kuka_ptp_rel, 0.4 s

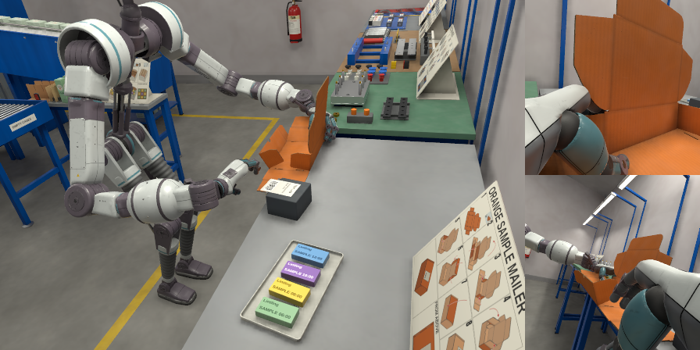R joints 20 30 -1 104 103 -70 -56, 547 -171 841, 0 68 -73, 44 66 61, 75, tips 21 10 153, 30 105 154, 5 105 154. L joints 40 43 -27 86 110 -36 -26, 739 224 828, 8 -74 -67, -90 23 -37, 42, tips 29 -30 152, 30 -93 155, 6 -93 154. Torso joints 491. Base. Camera 1089 -1250 1565, -34 79 -51, 93 34 -10

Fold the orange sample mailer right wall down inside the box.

R: PTP_REL {A1 -2.57, A2 -10.60, A3 4.57, A4 -14.83, A5 10.84, A6 -7.51, A7 -33.99}
R: GRIP(74.8)
L: GRIP(48.4)
